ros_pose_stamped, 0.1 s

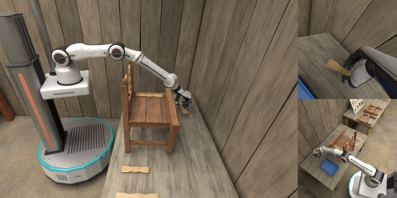R 886 -199 58, 2 -1 -100, 100 -5 2, 28, tips 21 39 177, 34 88 178, 9 89 178, -14 59 80, -31 59 73. Base. Camera 283 -1116 780, 27 80 -53, 95 -30 4
pose: {position: {x: 0.8857, y: -0.1989, z: 0.0576}, orientation: {x: 0.726, y: 0.688, z: 0.004, w: 0.008}}
gripper: {position: 0.0283}
thumb: {thumb_x: 0.0211, thumb_y: 0.0391, thumb_z: 0.1768}
index: {index_x: 0.0337, index_y: 0.0883, index_z: 0.1781}
middle: {middle_x: 0.0086, middle_y: 0.0892, middle_z: 0.1780}
ring: {ring_x: -0.0142, ring_y: 0.0588, ring_z: 0.0804}
little: {little_x: -0.0308, little_y: 0.0588, little_z: 0.0726}
base: {forward: 0.0000, left: 0.0000, turn_left: 0.000}

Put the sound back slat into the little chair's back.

pose: {position: {x: 0.8845, y: -0.1992, z: 0.0593}, orientation: {x: 0.723, y: 0.691, z: 0.000, w: 0.015}}
gripper: {position: 0.0135}
thumb: {thumb_x: 0.0221, thumb_y: 0.0561, thumb_z: 0.1728}
index: {index_x: 0.0329, index_y: 0.0799, index_z: 0.1757}
middle: {middle_x: 0.0083, middle_y: 0.0821, middle_z: 0.1755}
ring: {ring_x: -0.0142, ring_y: 0.0608, ring_z: 0.0794}
little: {little_x: -0.0303, little_y: 0.0588, little_z: 0.0720}
base: {forward: 0.0001, left: 0.0002, turn_left: 0.000}
